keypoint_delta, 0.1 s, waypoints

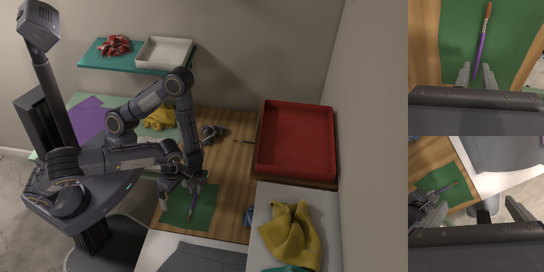R -126 1091 816, 0 100 0, -55 0 -83, 110. L -66 1329 1019, 0 100 0, -99 0 12, 22. Base. Camera 2154, -1 70 72, 100 2 0

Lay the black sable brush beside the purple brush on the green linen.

R500500501501500499501500499 L532474542494501494504501507 B500500500
